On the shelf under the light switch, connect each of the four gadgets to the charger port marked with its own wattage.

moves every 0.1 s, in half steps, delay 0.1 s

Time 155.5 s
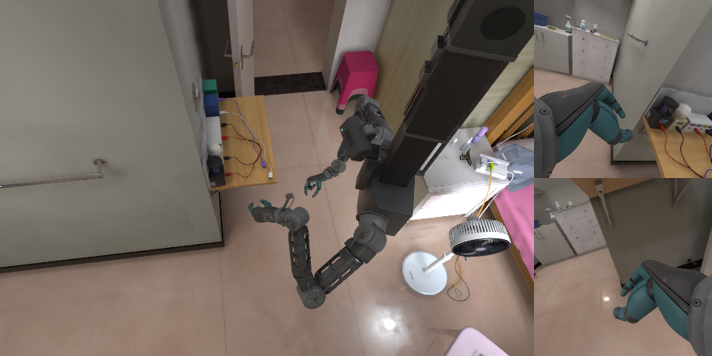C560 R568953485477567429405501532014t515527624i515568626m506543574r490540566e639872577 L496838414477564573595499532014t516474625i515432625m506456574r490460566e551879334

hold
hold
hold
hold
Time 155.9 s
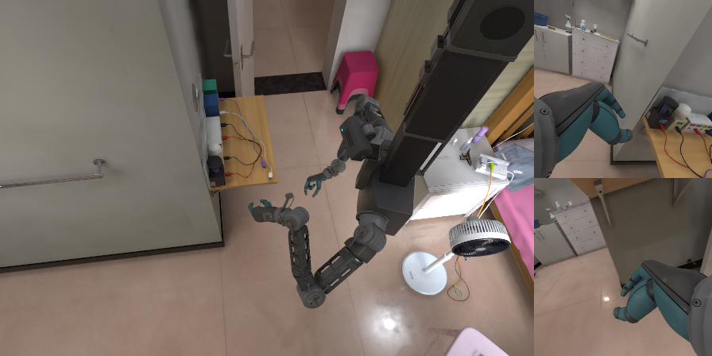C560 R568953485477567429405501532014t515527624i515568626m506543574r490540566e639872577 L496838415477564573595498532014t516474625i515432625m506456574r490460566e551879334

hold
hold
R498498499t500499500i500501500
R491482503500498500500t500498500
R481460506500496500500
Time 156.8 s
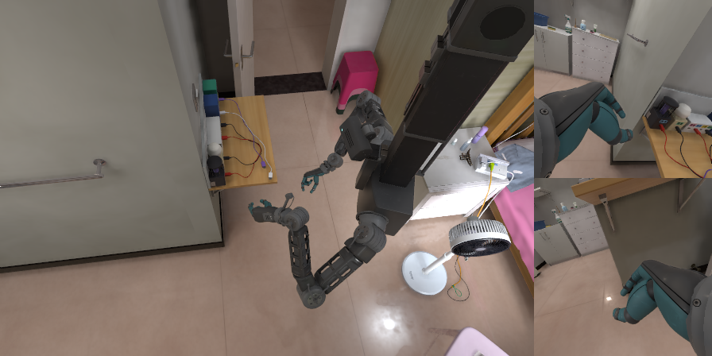C560 R562941487480567428404501527016t515525624i515568626m506544574r490540566e640865579 L496838415477564573595499532014t516474625i515432625m506456574r490460566e551879334

R453406516500488500500
R454408516500490500500
R460412514500490500500
R460416514501490498500
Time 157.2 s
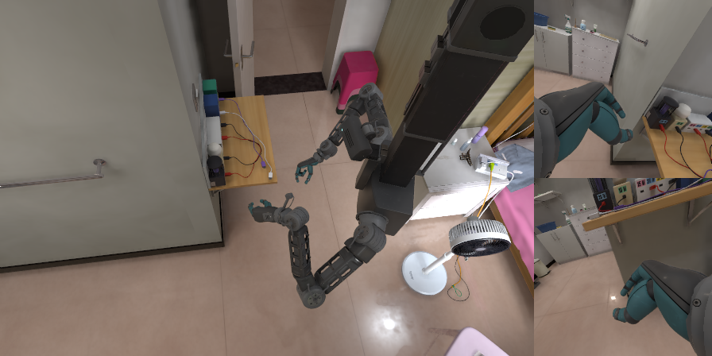C560 R553921491486567427402500520016t515525624i515568626m506544574r490540566e641854581 L496838415477564573595499532014t516474625i515432625m506456574r490460566e551879334

R460416514501490498500
R457416515500490500500
R458414513500492500500e484468503
R453408508500492500500
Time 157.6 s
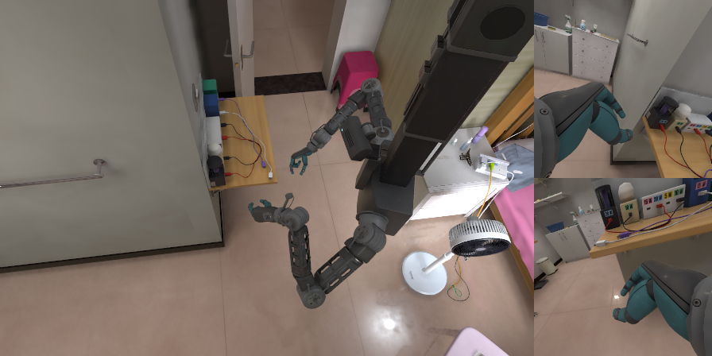C560 R545904493491567427401500513016t515525624i515568626m506544574r490540566e640848582 L496838415477564573595499532014t516474625i515432625m506456574r490460566e551879334

R448404506500494500500
R441404499
R438410490498504499500
R436430472498514499500
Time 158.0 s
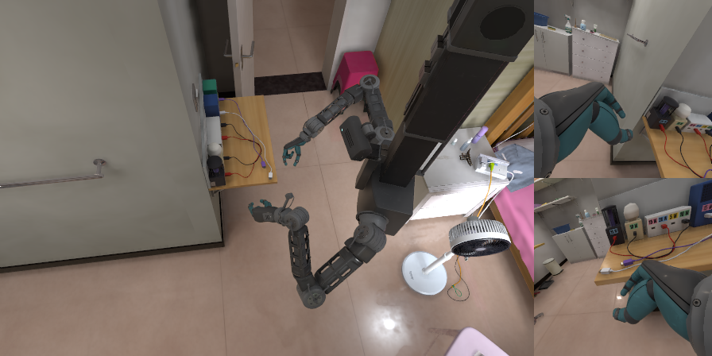C560 R534885495493567426400500509017t515525624i515568626m506544574r490540566e634842582 L496838415477564573595499532014t516474625i515432625m506456574r490460566e551879334

R437452460499522502500
R450478460499522502500e433482486
R468494468499518502500e451490488
R486502485500512500500
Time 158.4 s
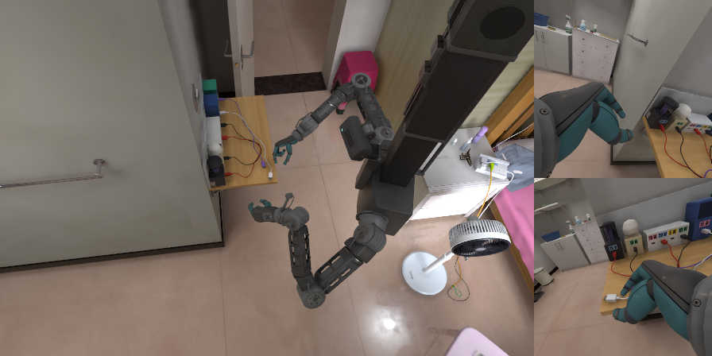C560 R522874488485567427402500520017t515525624i515568626m506544574r490540566e620837580 L496838415477564573595499532014t516474625i515432625m506456574r490460566e551879334

R497500495
hold
hold
hold
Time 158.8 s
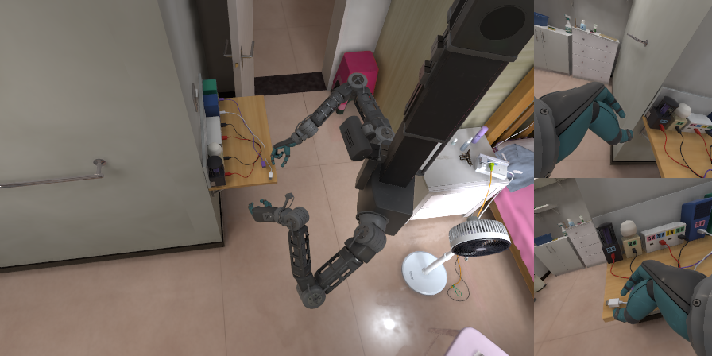C560 R520874486481567428403500525017t515525624i515568626m506544574r490540566e616837579 L496838415477564573595499532014t516474625i515432625m506456574r490460566e551879334

R493508496500498500500
R485514489
R473522478500496500500
R465524473499496502500
R463532473499496502500
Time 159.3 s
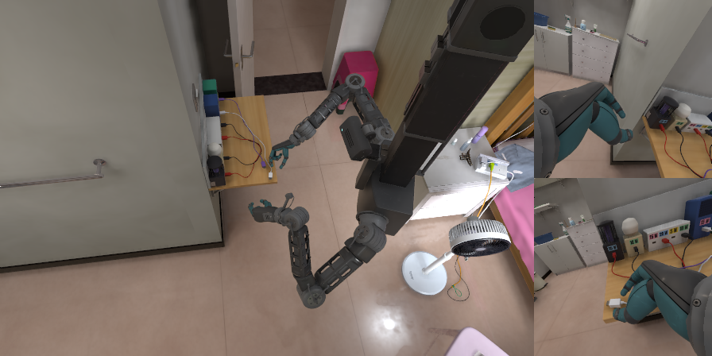C560 R517877484482567428403500524017t515525624i515568626m506544574r490540566e612838578 L496838415477564573595498532014t516474625i515432625m506456574r490460566e551879334

R470534477
R482530485498498499500
R491522495
R498518499
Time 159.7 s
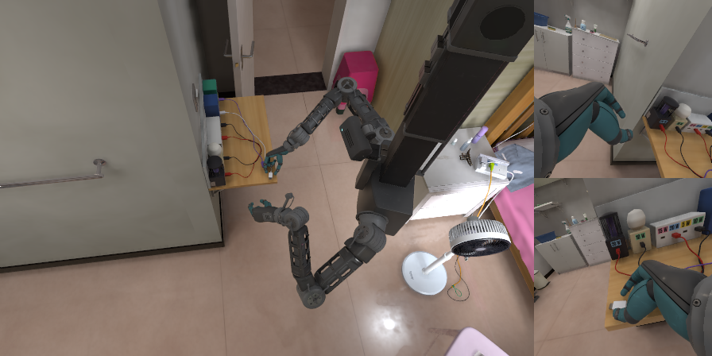C560 R511883479484566427402500522017t515525624i515568626m506544574r490540566e604841575 L496838415477564573595499532014t516474625i515432625m506456574r490460566e551879334

R500516500
hold
hold
Rt499501500
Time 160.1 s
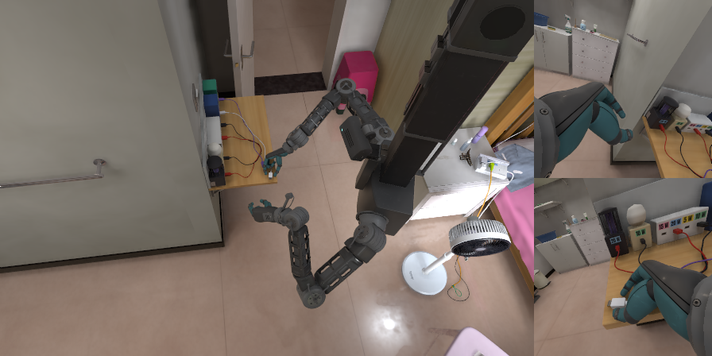C560 R511886479484566427402500521016t516525625i515568625m506544574r490540566e604842574 L496838415477564573595499532014t516474625i515432625m506456574r490460566e551879334

hold
Ri499501500
Rt498501500
R500500500
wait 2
Rt499506500i500495500
hold
Rt499506500i500494500
Rt499505500i500494500
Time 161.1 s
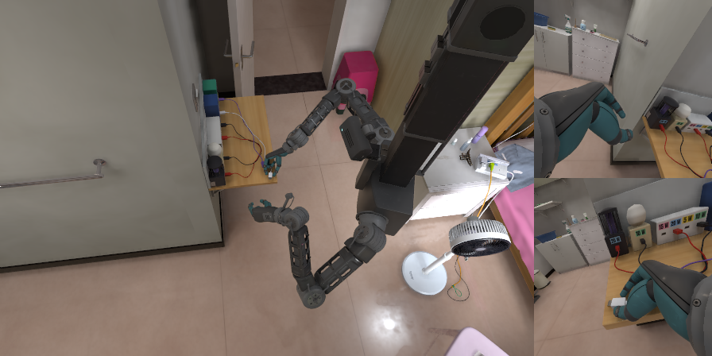C560 R511886479484566427402500521010t516529625i515565626m506544574r490540566e604842574 L496838415477564573595499532014t516474625i515432625m506456574r490460566e551879334

Rt499505500i500494500
Rt499502499i500497499
R500502500t500506498i501494498m500500499
Rt500511496i502490496m500500497r500500497
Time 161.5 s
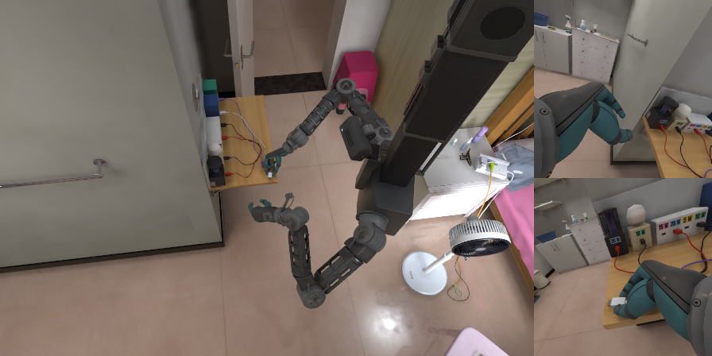C560 R511886479484566427402500521007t516531625i515562626m506544574r490540566e604842574 L496838415477564573595499532014t516474625i515432625m506456574r490460566e551879334

Rt500510497i501492497
Rt499506499i500495499m500500497r500500497
Rm500500497r500500497
Ri501495499m500500497
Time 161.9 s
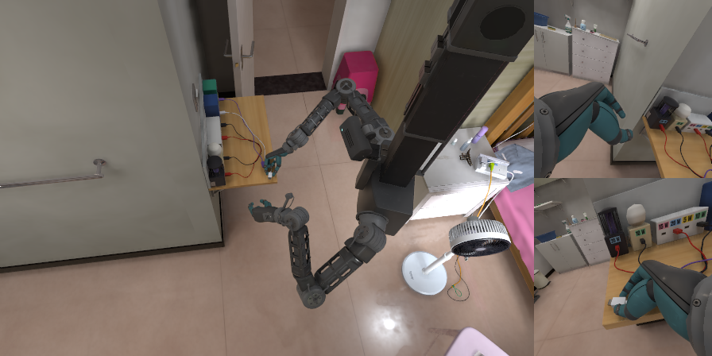C560 R511886479484566427402500521006t516532625i515561626m506544571r490540562e604842574 L496838415477564573595499532014t516474625i515432625m506456574r490460566e551879334

Rt500507498i501494498m500500497r500501498
Rt499509497i501493497m500500497r500501498
Rt499506498i500495498
R500494500502502501500i501495499r500501499e500494500
R500484500502508501500e500494500
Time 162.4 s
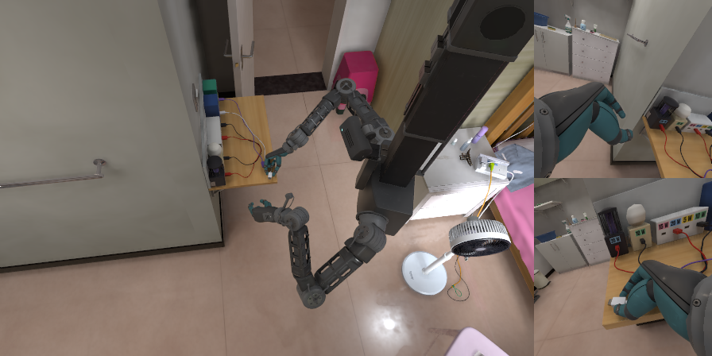C560 R511886479484566427402500521006t516532624i515561625m507544567r490541559e604842574 L496838415477564573595499532014t516474625i515432625m506456574r490460566e551879334

R498474499500516500500e498494499
R496468501498526499500
R489466503500534500500
R482474504500538500500
